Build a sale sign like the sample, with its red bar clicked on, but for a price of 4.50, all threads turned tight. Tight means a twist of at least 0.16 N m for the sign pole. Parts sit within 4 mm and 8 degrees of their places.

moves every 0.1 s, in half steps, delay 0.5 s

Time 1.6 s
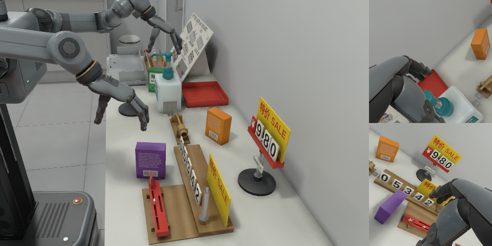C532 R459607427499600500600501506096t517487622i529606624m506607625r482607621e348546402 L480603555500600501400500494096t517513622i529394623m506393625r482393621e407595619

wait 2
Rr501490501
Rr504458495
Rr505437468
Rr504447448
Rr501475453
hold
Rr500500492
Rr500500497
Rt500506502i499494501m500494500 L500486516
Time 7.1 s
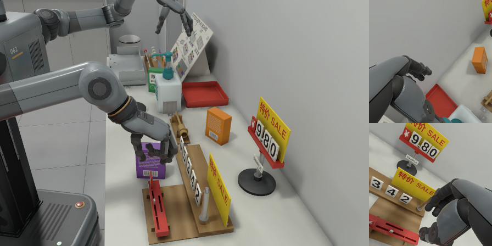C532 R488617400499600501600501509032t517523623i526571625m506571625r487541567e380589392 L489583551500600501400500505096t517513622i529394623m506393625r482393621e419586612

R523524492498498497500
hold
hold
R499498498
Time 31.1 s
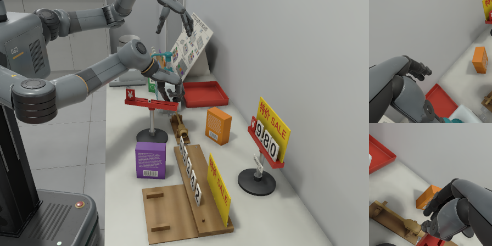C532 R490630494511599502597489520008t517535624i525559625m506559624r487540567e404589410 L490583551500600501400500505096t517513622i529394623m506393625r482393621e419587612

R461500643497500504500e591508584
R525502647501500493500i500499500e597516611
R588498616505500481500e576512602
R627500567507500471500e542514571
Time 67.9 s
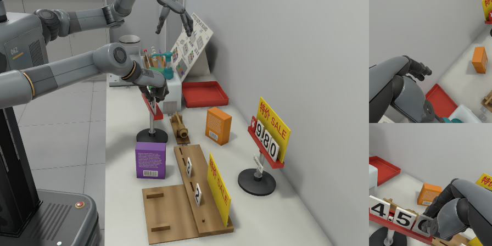C532 R476615481504596529596488526007t516533624i524555626m506558624r486543557e386577396 L489583551500600501400500505096t517513622i529394623m506393625r482393621e419587612

R569524406487504498500t500501500r500500502
R567530407487506501500
R566536410487506501500
R568538409486504499500
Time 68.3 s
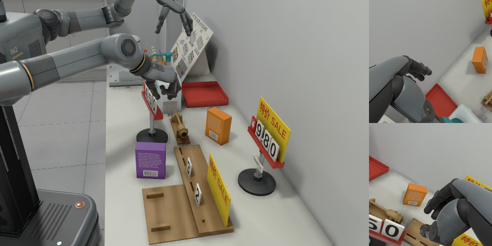C532 R488610465505597523596489525019t517528623i525564625m506564624r487540565e387575396 L489583551500600501400500505096t517513622i529394623m506393625r482393621e419586612

R568540409487504498500
R567542412487506498500e543518536
R564546414487506498500e550520543
R561548420490504499500e552524556
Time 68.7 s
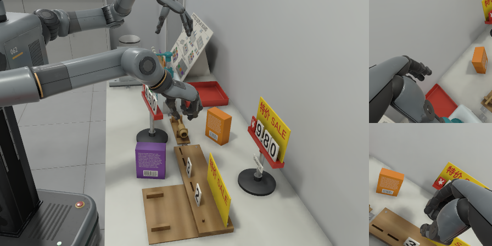C532 R503616444506599514597491523019t517529623i525564625m506564624r487540567e393578400 L489583551500600501400500505096t517513622i529394623m506393625r482393621e419586612

R543550442493502499500e542524550
R525542467495502498500
R513524486
hold
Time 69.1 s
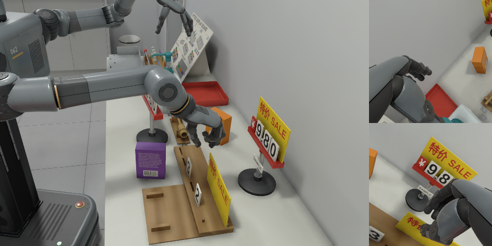C532 R518626424506600505598493521019t517529623i525564625m506564624r487540567e402582408 L489583551500600501400500505096t517513622i529394623m506393625r482393621e419586612

hold
hold
R501516502t500502500i500498500m500497500
R503532501t500504500i500495500m500495500
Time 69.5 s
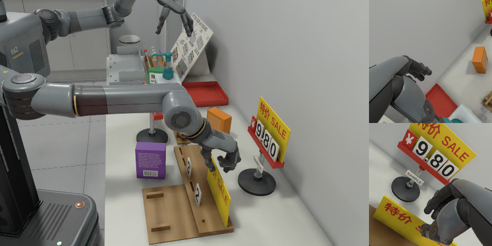C532 R525635415506600502598494520019t517529623i525564625m506564624r487540567e409586416 L489583551500600501400500505096t517513622i529394623m506393625r482393621e419586612

R503532501
R501522502t500503500i500495500m500495500
R500512500t500503500i500495500m500495500
Rt500503500i500495500m500495500
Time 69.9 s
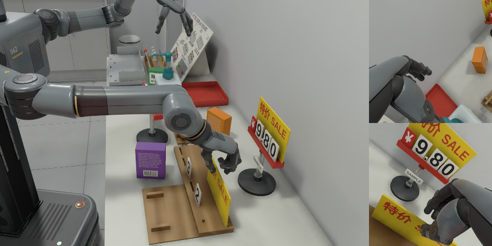C532 R525636415507600501598493520018t517529623i525564625m506563624r487540567e409587416 L489583551500600501400500505096t517513622i529394623m506393625r482393621e419586612

Rt500503500i500495500m500495500
Rt500503500i500495500m500496500
Rt500502500m500499500
Rt501508497i500496498m500496497r500500499
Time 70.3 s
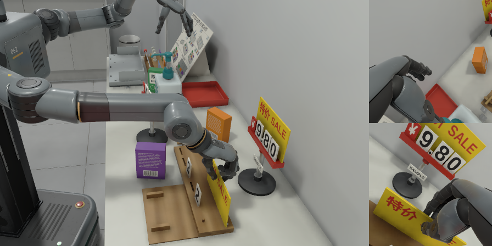C532 R525641415507600501598493520008t517534623i524558625m506557625r487540567e410590417 L489583551500600501400500505096t517513622i529394623m506393625r482393621e419586612

R498498501t502518493i499492496m500492495r500500497
R500482500t503525489i499489494m500489493
R499464503r500500497
R488444523i499488495r500500497
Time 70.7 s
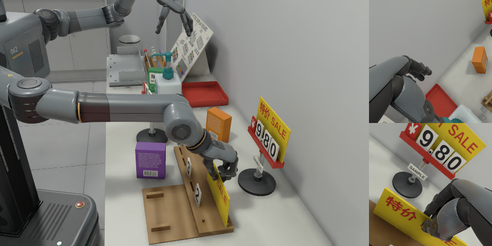C532 R525641415507600501598493520002t517535624i524553625m506553625r487540567e410589417 L489583551500600501400500505096t517513622i529394623m506393625r482393621e419586612

R473434545499498498500t503522491m500489495r500500497
R456432568499496498500r500500497e457462448
R445438586500496500500e457458455
R439446596500494500500i499487494r500500497
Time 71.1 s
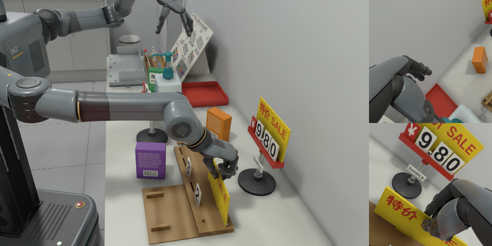C532 R525637415507600501598493519000t517538622i524553624m506552623r487541564e410588417 L489583551500600501400500505096t517513622i529394623m506393625r482393621e419586612

R438452599500494500500
R439454600502494499500
R439456600502494499500r500501498
R437458600500494500500
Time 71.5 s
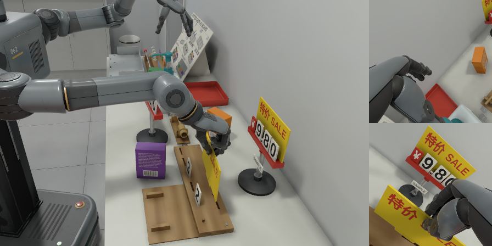C532 R517623429508600501597492521000t517538622i524553624m506552624r487541560e401580407 L489583551500600501400500505096t517513622i529394623m506393625r482393621e419586612

R438460601500494500500e497474502
R439460603500494500500r500502499
R438462601501494502500
R436466602501494502500
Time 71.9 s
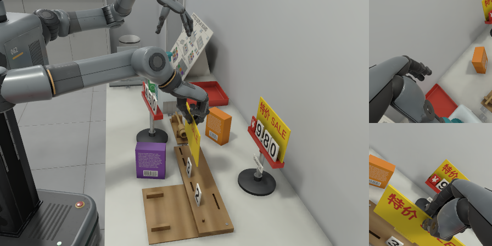C532 R503613450509600501596491525000t517538623i524553624m506552624r487541558e395575402 L489583551500600501400500505096t517513622i529394623m506393625r482393621e419586612

R436466602500494500500
R438470599500494500500e522478527
R443478594500496500500
R459500566500498500500
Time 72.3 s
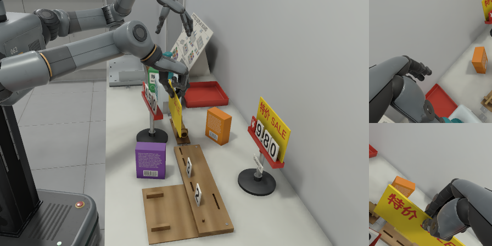C532 R488604475509600501595491530000t517538623i524553624m506552624r486543556e395571403 L489583551500600501400500505096t517513622i529394623m506393625r482393621e419586612

R480520534500498500500
R494518510
R498506501
hold
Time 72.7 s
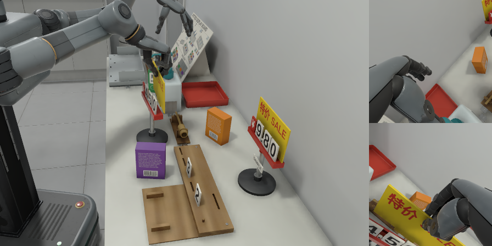C532 R476599494510600501594490533000t517538623i524553624m506552624r486543556e400567408 L489583551500600501400500505096t517513622i529394623m506393625r482393621e419586612

hold
hold
hold
R501502497500498500500
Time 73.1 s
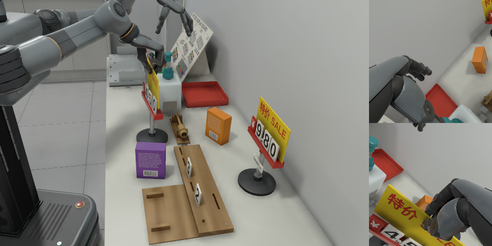C532 R473602499510600501594490534000t517538623i524553624m506552624r486543556e402568410 L489583551500600501400500505096t517513622i529394623m506393625r482393621e419586612

R503506498502494499500
R504508500502494499500
R503510498502496499500
R502512499
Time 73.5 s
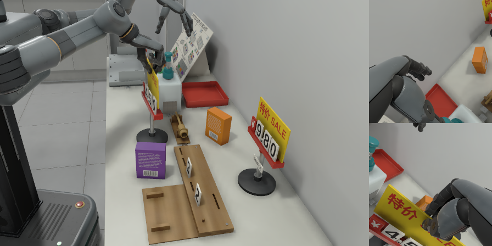C532 R473601499510600501594490534000t517538623i524553624m506552624r486543556e402568410 L489583551500600501400500505096t517513622i529394623m506393625r482393621e419586612

R500510500
R500510500
R500500500
hold
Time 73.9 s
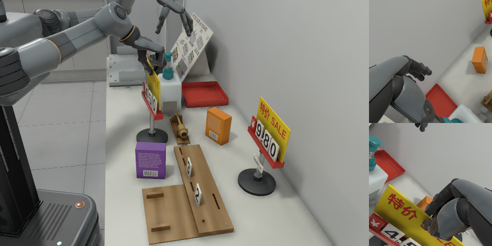C532 R474603499510599503592489537000t517538623i524553624m506552624r486543556e401569409 L489583551500600501400500505096t517513622i529394623m506393625r482393621e419586612

hold
hold
hold
hold
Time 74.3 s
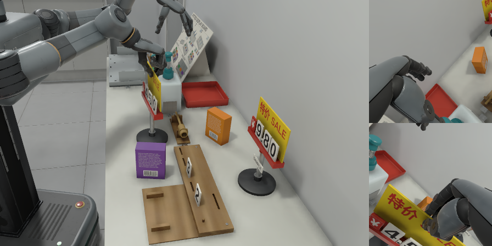C532 R474604499511599503592489537000t517538623i524553624m506552624r486543556e401570409 L489583551500600501400500505096t517513622i529394623m506393625r482393621e419586612

hold
R497496499499498498500
R497492499497496499500
R497492499
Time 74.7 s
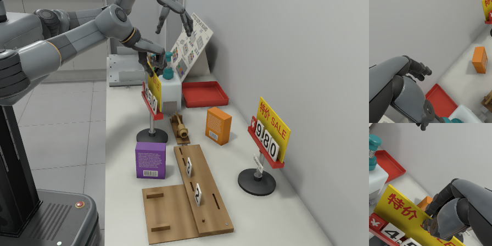C532 R474604499510599503592489537000t517538623i524553624m506552624r486543556e401570409 L489583551500600501400500505096t517513622i529394623m506393625r482393621e419586612

R499498498
R500504500
R500510500
R500512500
R500510500
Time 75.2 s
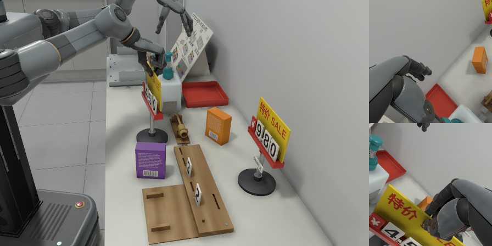C532 R474603498511599502592489539000t517538623i524553624m506552624r486543556e401569409 L489583551500600501400500505096t517513622i529394623m506393625r482393621e419586612

R498510501
R498512501
R500510500
hold
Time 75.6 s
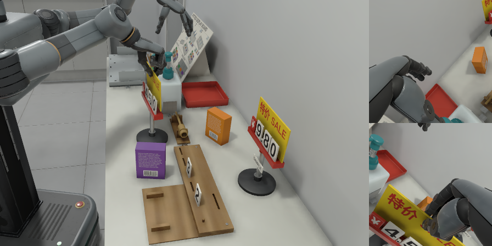C532 R474604498511599502591489539000t517538623i524553624m506552624r486543556e401570409 L489583551500600501400500505096t517513622i529394623m506393625r482393621e419586612

hold
Rt502518493i499490496m500491495
Rt501507498i500496499m500497499
Rt500499500i500501500m500501500
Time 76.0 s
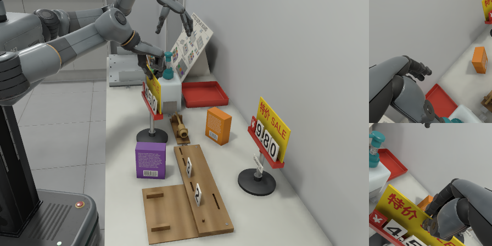C532 R474607498511599502592489539000t517538623i524553624m506552624r486543556e401571408 L489583551500600501400500505096t517513622i529394623m506393625r482393621e419586612

Rt500499500i500501500m500501500
Rt500498500i500502500m500502500
Rt500498500i500502500m500502500
Rt500495500i501506500m500506500r500499501
Rt500491500i501510500m500511500r500499505
Rt500493500m500510500
Rt500496501r500499505
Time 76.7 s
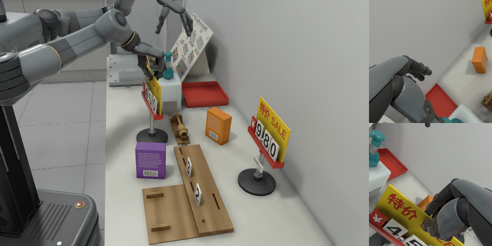C532 R474607498511599502592489539002t517536623i524555625m506554625r486543556e401571408 L489583551500600501400500505096t517513622i529394623m506393625r482393621e419586612

Rr500499505
Ri500501500r500499505
R500498500r500499504
R499484498
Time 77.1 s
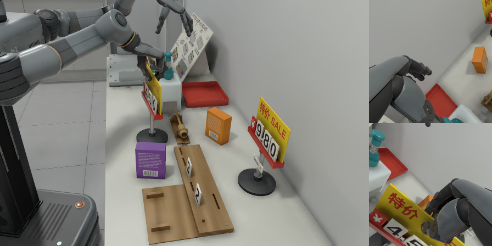C532 R474607498511599502592489539016t517530623i525562625m506562624r487542559e401571408 L489583551500600501400500505096t517513622i529394623m506393625r482393621e419586612

R499466498
R491442491
R479428479
R454430455
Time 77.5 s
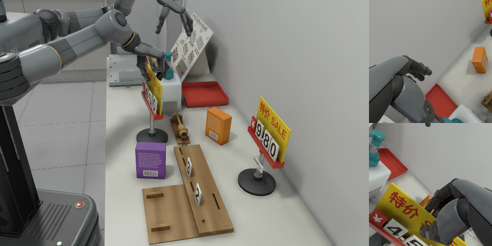C532 R474607498511599502592489539022t517527624i525566625m506566624r487541565e401571408 L489583551500600501400500505096t517513622i529394623m506393625r482393621e419586612

R434444431e422470447
R432472428
R441498439
R465510467
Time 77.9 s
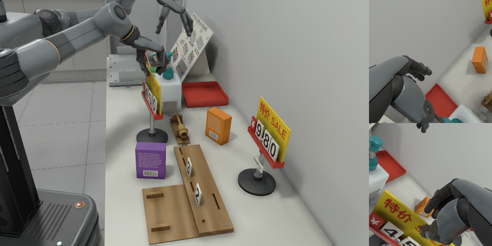C532 R473598497511599502592489539022t517527624i525566625m506566624r487540566e399567407 L489583552500600501400500505096t517513622i529394623m506393625r482393621e419586612

R490506490
hold
hold
hold
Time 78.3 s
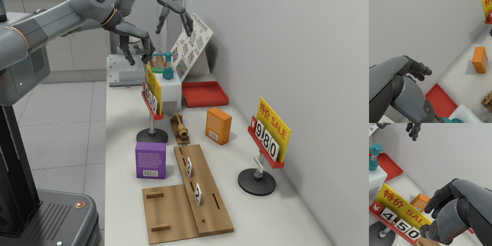C532 R460589484512599502591489539022t517527624i525566625m506566624r487540566e382563396 L489583551500600501400500505096t517513622i529394623m506393625r482393621e419586612

hold
hold
hold
hold
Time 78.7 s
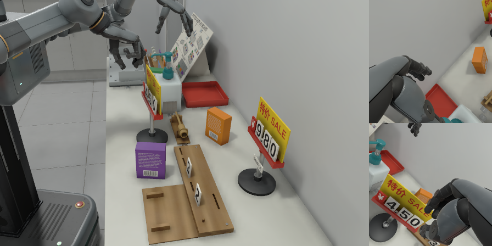C532 R457590481511599502592489539022t517527624i525566625m506566624r487540566e379563395 L489583552500600501400500505096t517513622i529394623m506393625r482393621e419586612

hold
hold
R500500500
hold
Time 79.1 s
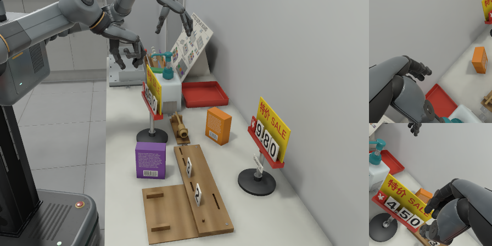C532 R457590481511599502592489539022t517527624i525566625m506566624r487540566e380563395 L489583551500600501400500505096t517513622i529394623m506393625r482393621e419586612

hold
hold
hold
hold
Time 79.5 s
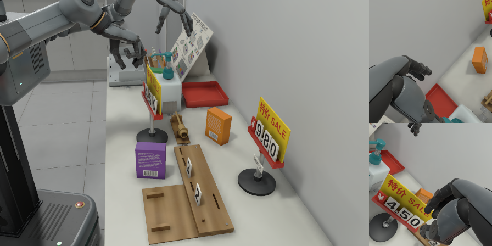C532 R457590481511599502592489539022t517527624i525566625m506566624r487540566e380563396 L489583551500600501400500505096t517513622i529394623m506393625r482393621e419586612

hold
hold
hold
hold
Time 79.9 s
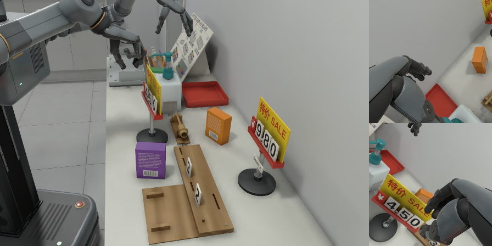C532 R457590481511599502592489539022t517527624i525566625m506566624r487540566e380563396 L489583551500600501400500505096t517513622i529394623m506393625r482393621e419586612

done
